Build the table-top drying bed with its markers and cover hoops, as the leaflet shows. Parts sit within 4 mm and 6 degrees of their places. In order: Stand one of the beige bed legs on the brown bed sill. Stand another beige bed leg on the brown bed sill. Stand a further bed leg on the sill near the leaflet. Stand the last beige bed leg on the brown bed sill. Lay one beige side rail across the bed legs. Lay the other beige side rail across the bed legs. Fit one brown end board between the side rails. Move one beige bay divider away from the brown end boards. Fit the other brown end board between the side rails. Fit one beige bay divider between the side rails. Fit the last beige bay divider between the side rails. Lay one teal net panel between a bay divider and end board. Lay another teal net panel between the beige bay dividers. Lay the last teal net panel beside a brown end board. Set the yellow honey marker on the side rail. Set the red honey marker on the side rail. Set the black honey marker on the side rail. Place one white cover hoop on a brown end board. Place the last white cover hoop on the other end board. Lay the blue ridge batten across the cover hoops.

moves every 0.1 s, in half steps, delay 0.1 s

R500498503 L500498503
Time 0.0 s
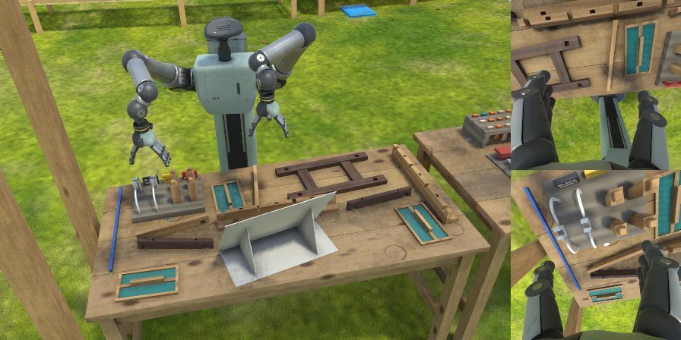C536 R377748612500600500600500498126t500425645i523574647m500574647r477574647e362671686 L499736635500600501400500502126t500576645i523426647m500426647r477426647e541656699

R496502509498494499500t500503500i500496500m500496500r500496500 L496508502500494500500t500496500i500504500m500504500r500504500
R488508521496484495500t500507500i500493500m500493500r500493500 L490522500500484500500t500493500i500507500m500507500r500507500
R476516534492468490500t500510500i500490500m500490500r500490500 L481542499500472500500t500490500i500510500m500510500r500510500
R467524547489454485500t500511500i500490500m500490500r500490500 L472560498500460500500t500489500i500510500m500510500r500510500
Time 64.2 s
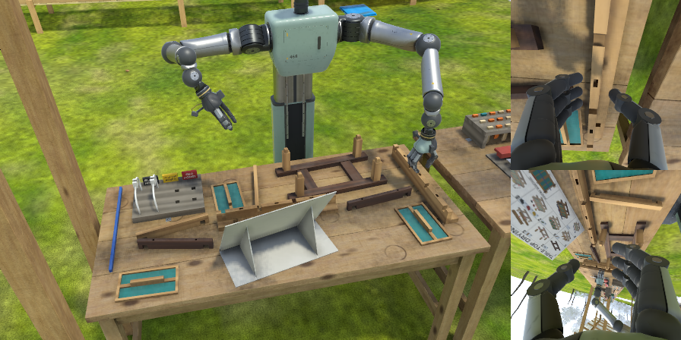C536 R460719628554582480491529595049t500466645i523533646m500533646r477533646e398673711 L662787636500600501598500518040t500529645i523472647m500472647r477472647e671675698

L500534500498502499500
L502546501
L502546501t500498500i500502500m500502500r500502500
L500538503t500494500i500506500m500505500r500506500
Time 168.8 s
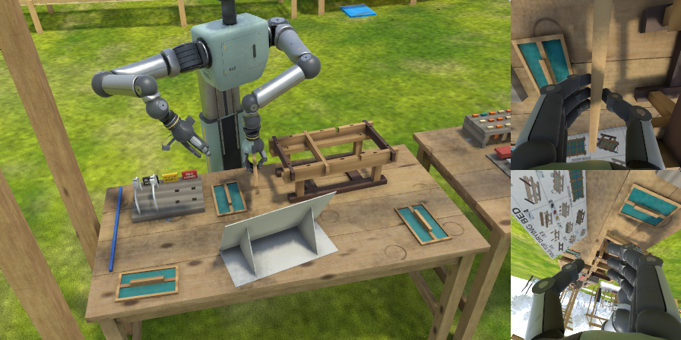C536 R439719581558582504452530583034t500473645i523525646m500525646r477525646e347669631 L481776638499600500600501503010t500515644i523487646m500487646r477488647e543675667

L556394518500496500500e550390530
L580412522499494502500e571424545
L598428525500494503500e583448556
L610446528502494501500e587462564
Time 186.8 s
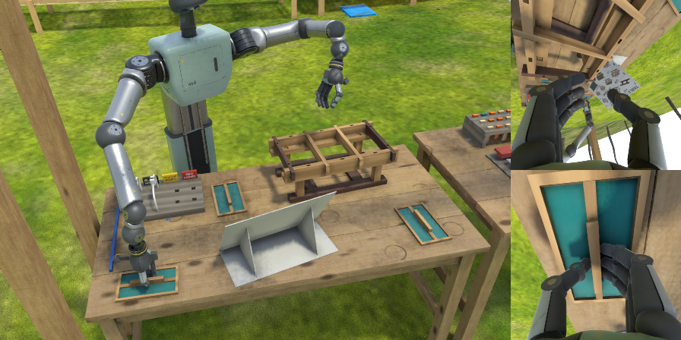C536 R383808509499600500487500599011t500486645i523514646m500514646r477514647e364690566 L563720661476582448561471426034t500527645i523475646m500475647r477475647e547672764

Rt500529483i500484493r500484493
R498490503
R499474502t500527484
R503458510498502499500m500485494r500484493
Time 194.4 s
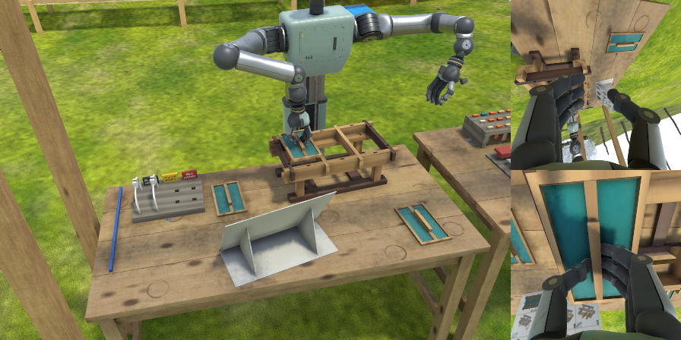C536 R532755648504600501597496524008t500488644i523514646m500514646r477513646e462655644 L675719658457582462526471408034t500527645i523475646m500475647r477475647e701672758

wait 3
R496498502
R494498501
hold
hold
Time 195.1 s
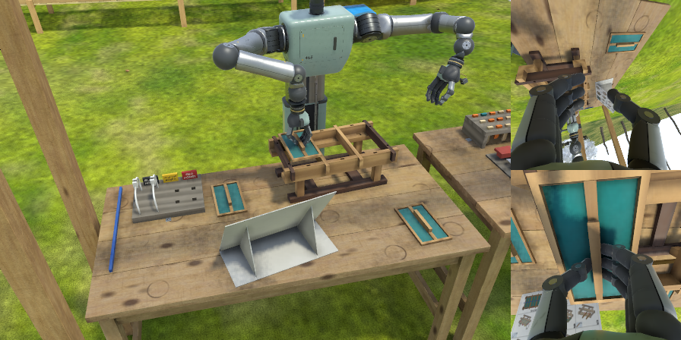C536 R532755648504600501597496524008t500488644i523514646m500514646r477513646e461654644 L675719658457582462526471408034t500527645i523475646m500475647r477475647e701672758

Rt500525487i500483493
hold
R499504502
R500514500
R500520500
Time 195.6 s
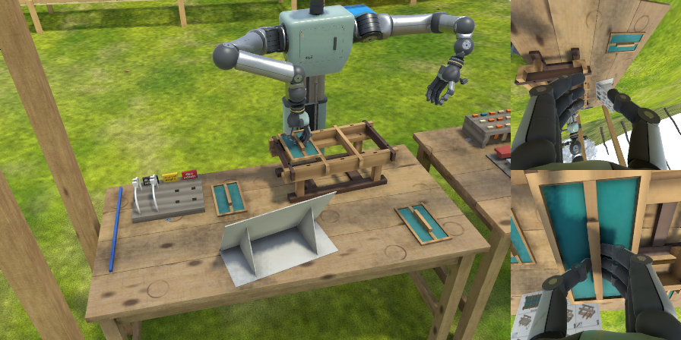C536 R532756648504600501597496524008t500488644i523513646m500513646r477513646e461655644 L675719658457582462526471408034t500527645i523475646m500475647r477475647e701672758

R500520500
R497514500
R494508501
R497504500
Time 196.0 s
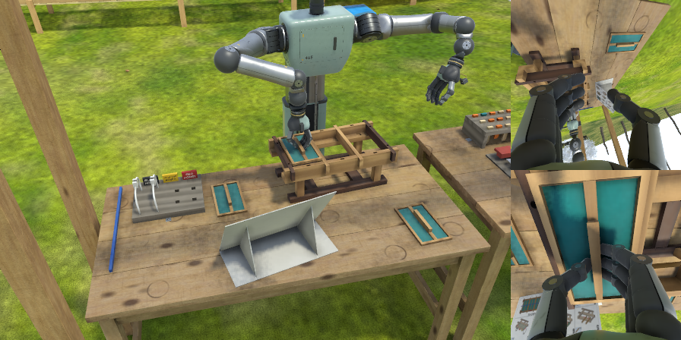C536 R532760648504600501597496524008t500488644i523513646m500513646r477513646e462658643 L675720658457582462526471408034t500527645i523475646m500475647r477475647e701672758

R500502500
R503500500
R502500504
R498502506
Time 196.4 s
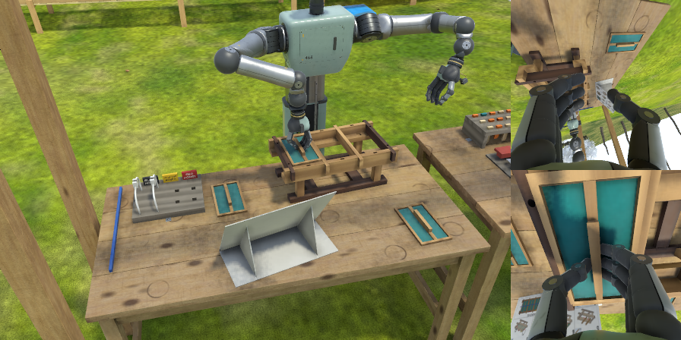C536 R532761647504600501597496524008t500488644i523513646m500513646r477513646e463658643 L675719658457582462526471408034t500527645i523475646m500475647r477475647e701672758

R495502507
R493502503
R493502500
R496502499
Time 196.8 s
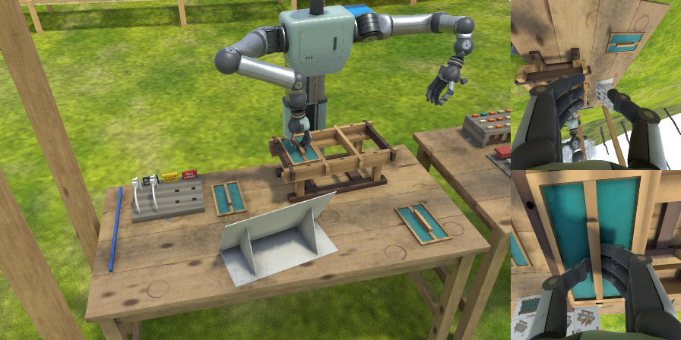C536 R532762648504600501597496524008t500488644i523513646m500513646r477513646e463659643 L675719658457582462526471408034t500527645i523475646m500475647r477475647e701672758

R500504500
R502506501
hold
hold
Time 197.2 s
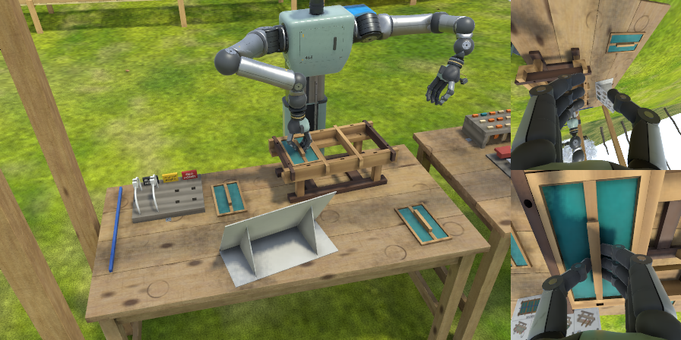C536 R532763647504600501597496524008t500488644i523513646m500513646r477513646e463660643 L675719658457582462526471408034t500527645i523475646m500475647r477475647e701672758

hold
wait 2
R499510502
R499522502e511512495
R496530502e513514495
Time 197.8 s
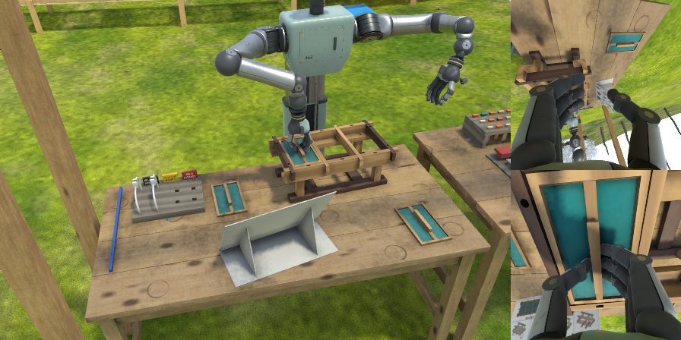C536 R532765648504600501597496524008t500488644i523513646m500513646r477513646e463660643 L675719658457582462526471408034t500527645i523475646m500475647r477475647e701672758

R496530502
R498526503
R499520502
R498512503
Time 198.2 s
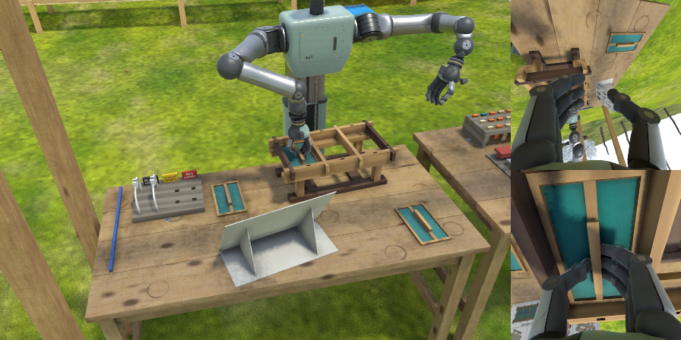C536 R532771648504600501597496524008t500488644i523513646m500513646r477513646e464663642 L675719658457582462526471408034t500527645i523475646m500475647r477475647e701672758

hold
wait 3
R497500500t500513495i500492497m500491497r500491497
Rt500499500i500499500m500499500r500499500
Ri500501500m500501500r500501500
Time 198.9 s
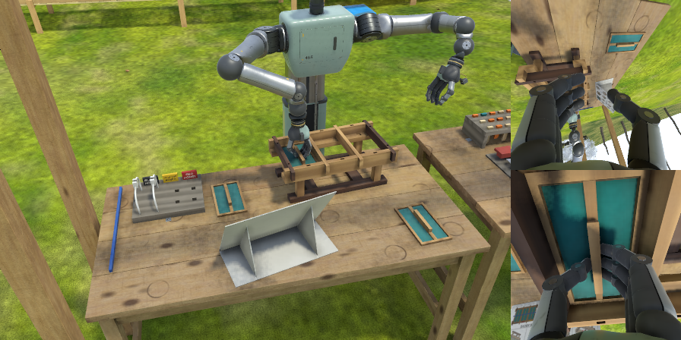C536 R532772648504600501597496524009t500487645i523514646m500514646r477513646e465664642 L675720658457582462526471408034t500527645i523475646m500475647r477475647e701672758

hold
Rt500500499i500501500m500501500r500501500
Ri500501500m500501500r500501500
R497498500t500496500i500504500m500504500r500504500
R497484500t500496500
R499468502t500499500i500501500m500501500r500501500
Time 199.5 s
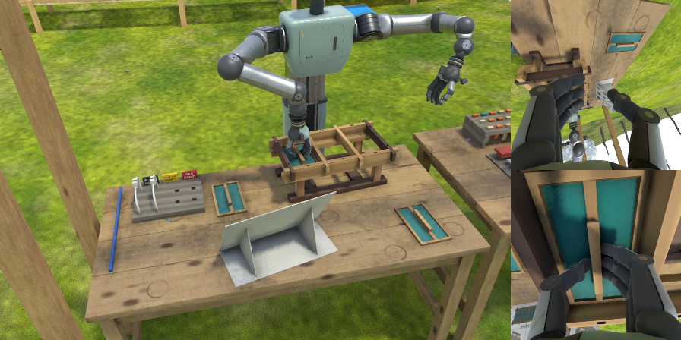C536 R532772647504600501597496524014t500485644i523516646m500516646r477516647e465664642 L675719658457582462526471408034t500527645i523475646m500475647r477475647e701672758

R498450503t500496500i500503500m500504500r500503500
R496438502t500493500i500506500m500507500r500506500
R484438498t500492500
R466450493m500503500
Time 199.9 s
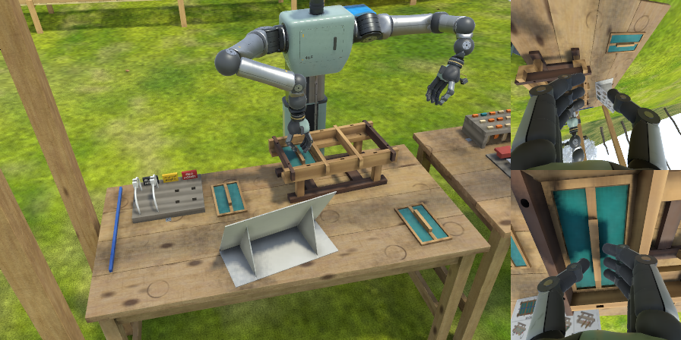C536 R532762647505600501597495524023t500480645i523520646m500521646r477520647e463659643 L675719658457582462526471408034t500527645i523475646m500475647r477475647e701672758

R437474485e445482537
R407496479500500503500
R391510474
R386514474
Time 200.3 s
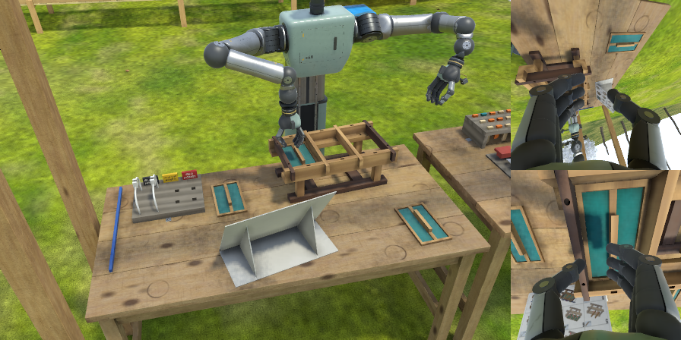C536 R520756644504600501597496524032t500475645i523524646m500524646r477524647e450655651 L675720658457582462526471408034t500527645i523475646m500475647r477475647e701672758

R385516473499502502500
R384516470e432518572
R386516471e444518568
R386516471499502502500e452518564
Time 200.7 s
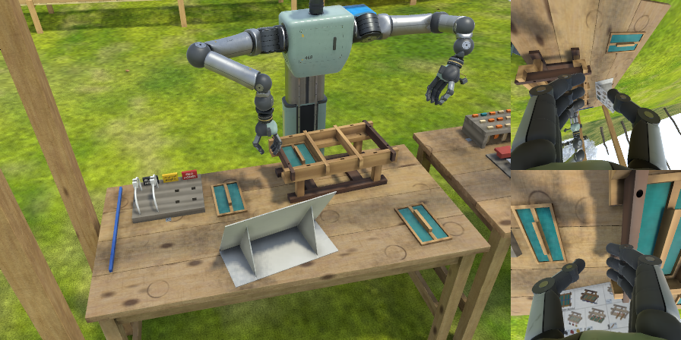C536 R495759638503600501597497523032t500474645i523524646m500524646r477524647e432660667 L675719658457582462526471408034t500527645i523475646m500475647r477475647e701672758

R388520472
R388526472
R398542475499500502500
R407560476
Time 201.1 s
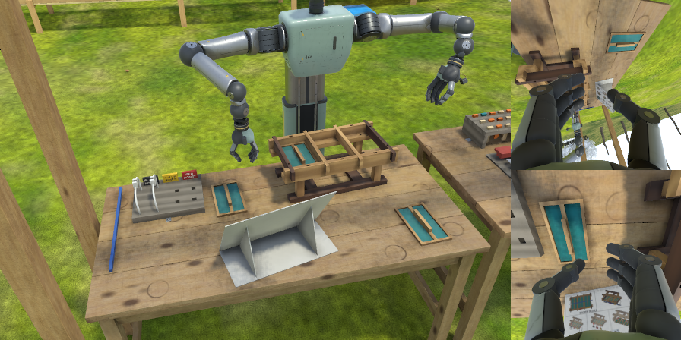C536 R470764631502600501597498522032t500474645i523524646m500524646r477524647e423665681 L675719658457582462526471408034t500527645i523475646m500475647r477475647e701671758

R425582481e501530498 Le498498499
R448596488498500503500
R469594493
R486580495
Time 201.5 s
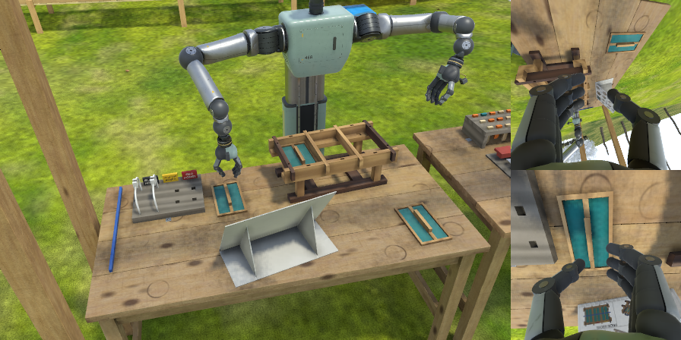C536 R453781627501600501598499522032t500474645i523524646m500524646r477524647e422670681 L675719658458582462526471408034t500527645i523475646m500475647r477475647e702671758

R496560502e513528482
R500536503e508520489
R500516503
R502502501
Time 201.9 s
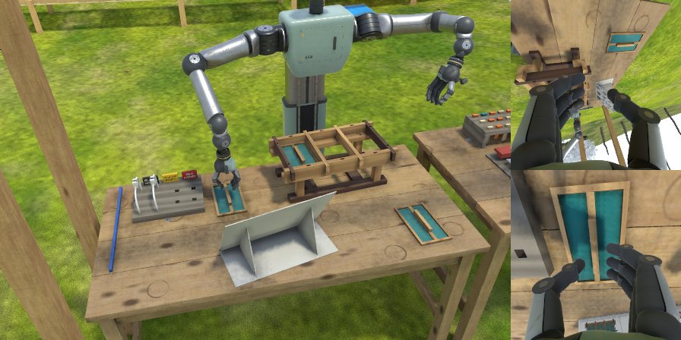C536 R451795626500600500598500522032t500474645i523524646m500524646r477524647e425675677 L675719657458582462526471408034t500527645i523475646m500475647r477475647e701671758

hold
hold
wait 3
R502498501
hold
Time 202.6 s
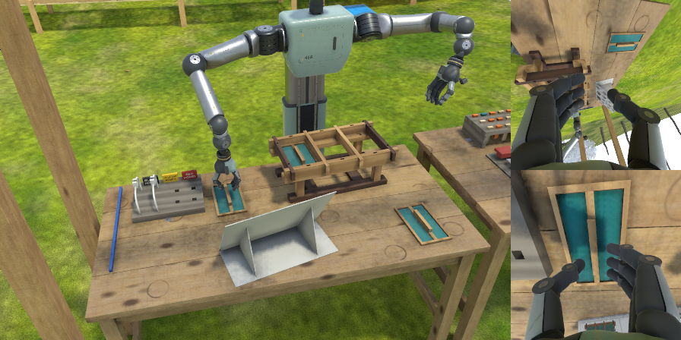C536 R451795626501600500598500522032t500474645i523524646m500524646r477524647e425675677 L675719658457582462526471408034t500527645i523475646m500475647r477475647e701671758

hold
hold
R497516500
R496534502500502500500
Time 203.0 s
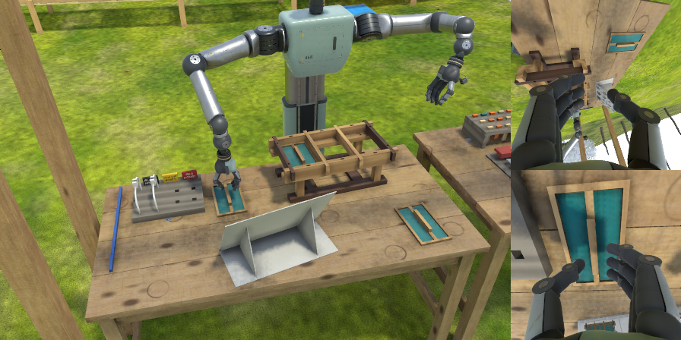C536 R452796626501600500598500522032t500474645i523524646m500524646r477524647e425675677 L675719658457582462526471408034t500527645i523475646m500475647r477475647e701671758

R496544502
R497546500t500501500i500499500r500498500
R499536502t500504500i500495500m500496500r500495500
R500526503499500502500
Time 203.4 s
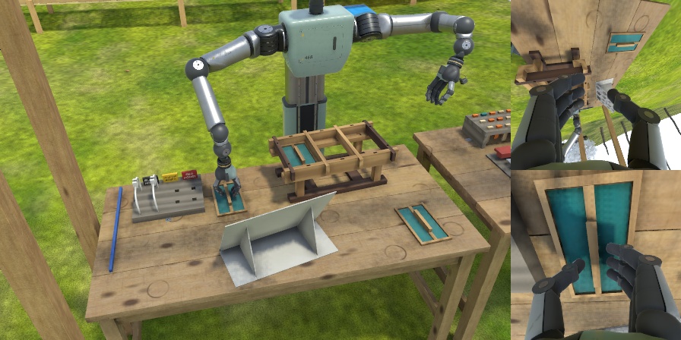C536 R451805626501600500598499521031t500475645i523524646m500524646r477523647e428679673 L675719658458582462526471408034t500527645i523475646m500475647r477475647e701671758

Rt500504500i500495500r500495500
R500502503t500504500i500495500m500496500r500495500
Rt500504500i500495500r500495500
Rt500504500i500495500m500496500r500495500
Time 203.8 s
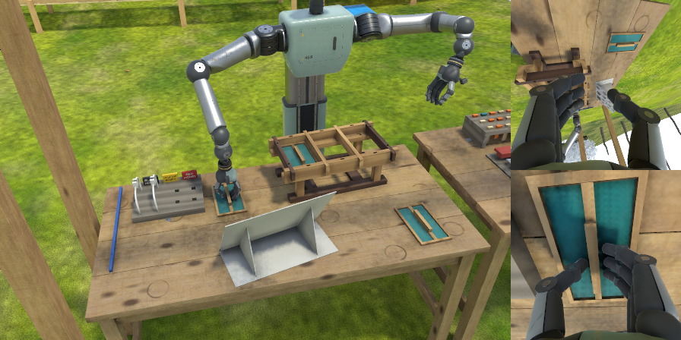C536 R451808626500600500598500521022t500479644i523517646m500519646r477517647e429680672 L675719658457582462526471408034t500527645i523475646m500475647r477475647e701671758

Rt500504500i500495500m500496500r500495500
Rt500504500i500495500r500495500
Rt500504500i500495500m500496500r500495500
Rt500499501i500495500m500496501r500499500
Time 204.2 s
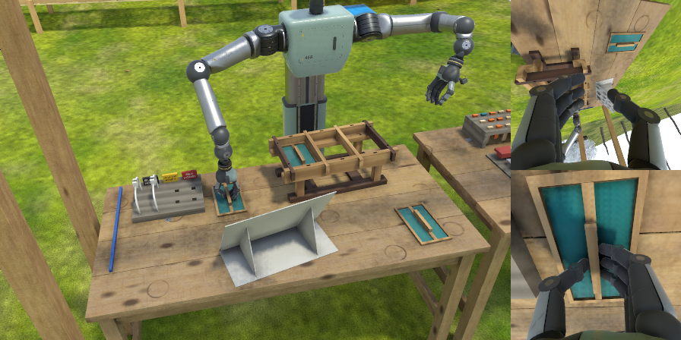C536 R451808626500600500598500521015t500483645i523512647m500515646r477512647e429680672 L675719658457582462526471408034t500527645i523475646m500475647r477475647e701671758

Rt500499500i500500499
Ri500501499m500496500
Rm500494500
hold
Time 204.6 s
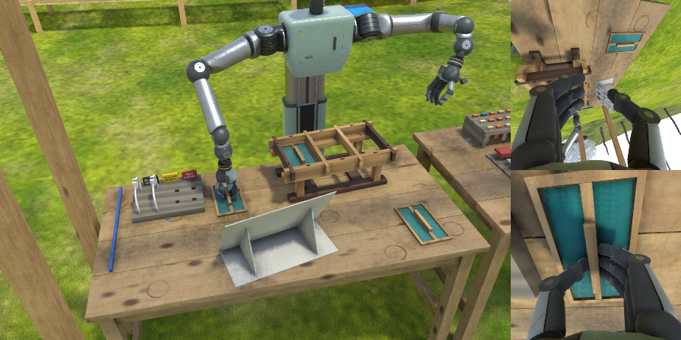C536 R451808626500600500598500521012t500481645i523512646m500511647r477512647e429680672 L675719658457582462526471408034t500527645i523475646m500475647r477475647e702671758

R499496502t500508497i500497499m500497498r500495498
R499484502t500520492i500491497m500492496r500489496
R500468500t500530484i500485494m500486492r500484493
R500444500t500529484i500485493m500484492
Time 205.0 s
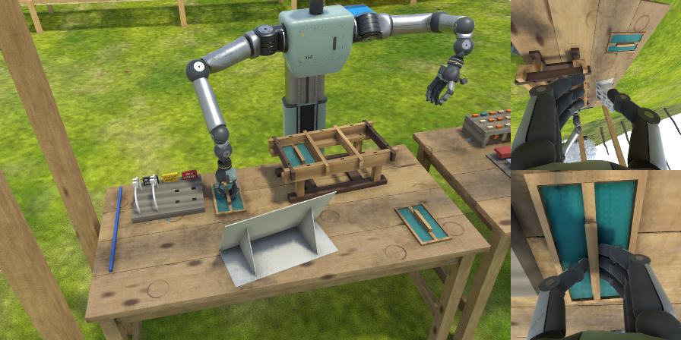C536 R451806626500600500598500521009t500484644i523511646m500510647r477510646e429680673 L675719658457582462526471408034t500527645i523475646m500475647r477475647e702671758

R499422502i500484494m500483492r500484493
R500400503i500484493
R508382503t500527485
R527380510
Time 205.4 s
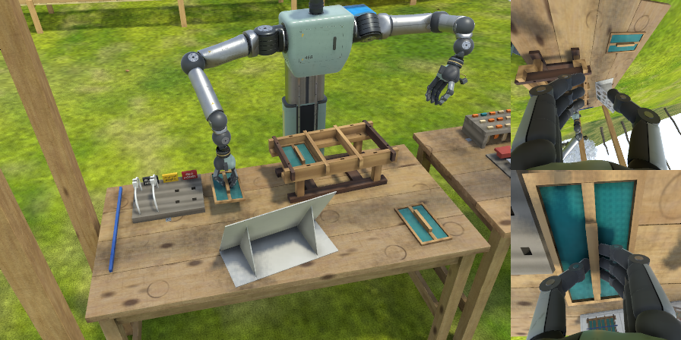C536 R451787626500600499598500521008t500485644i523511646m500510647r477510646e424674679 L675719658457582462526471408034t500527645i523475646m500475647r477475647e701671759

R550390516
R577406520501500498500
R595424525e513478475 Le501498498
R607440529503498500500e524478456
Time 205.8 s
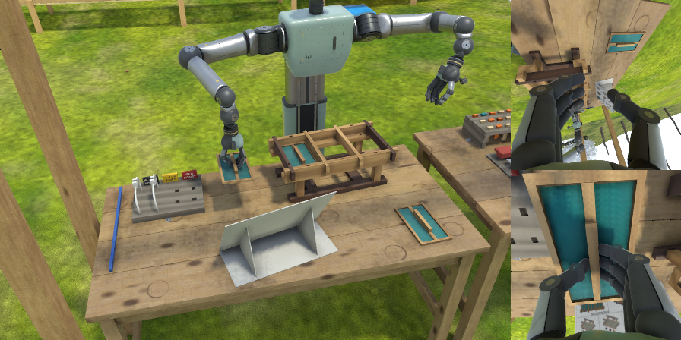C536 R464765629501600499598500521008t500485644i523511646m500510647r477510646e421670685 L675719658457582462526471408034t500527645i523475646m500475647r477475647e702671758

R613452531e533478443
R618458534e539470434
R616460533501500498500e553454428
R616460533e563446425
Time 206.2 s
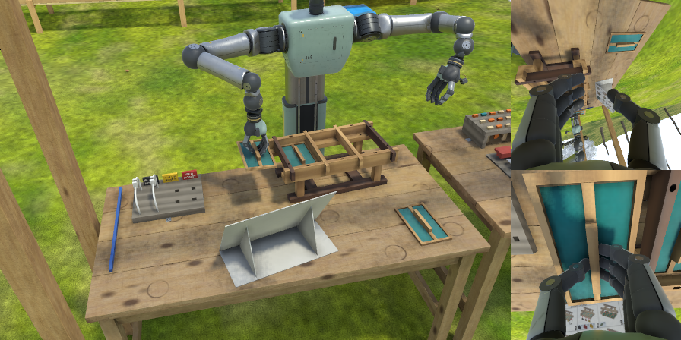C536 R489755636501600500598499522008t500485644i523511646m500510647r477510646e427664674 L675719658458582462526471408034t500527645i523475646m500475647r477475647e702671758

R616460533e573438424
R615462532e586444426
R615462532500498497500e593450434
R617460531
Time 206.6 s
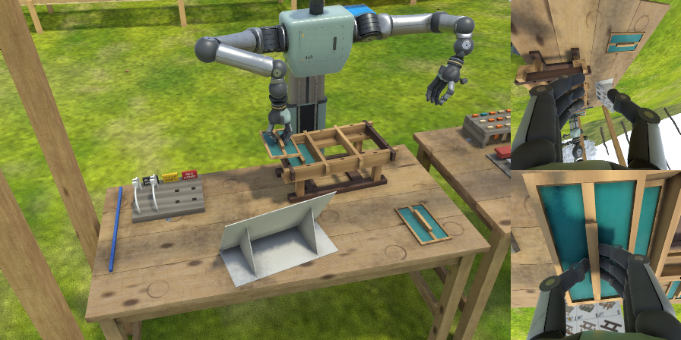C536 R515747643501600500597499522008t500485644i523511646m500510647r477510646e443652657 L675719658458582462526471408034t500527645i523475646m500475647r477475647e701671758

R616460533e607458446
R616460533e616444457
R616462530e618446468
R617470531502500497500e618464475
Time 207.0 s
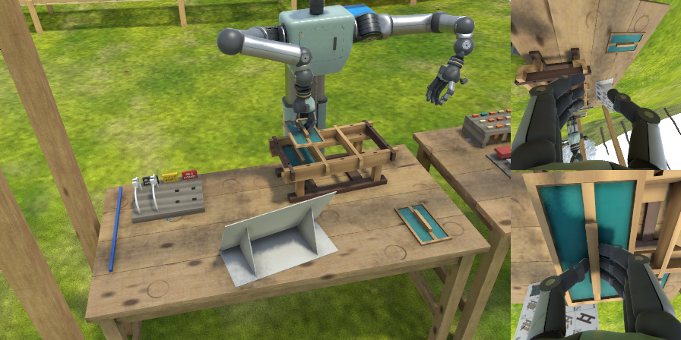C536 R540738649502600500597498523008t500485644i523511646m500510647r477510646e467641645 L675719658458582462526471408034t500527645i523475646m500475647r477475647e701671758

R612486532e613486479
R598520528e611512478
R577554523500498497500
R547576513
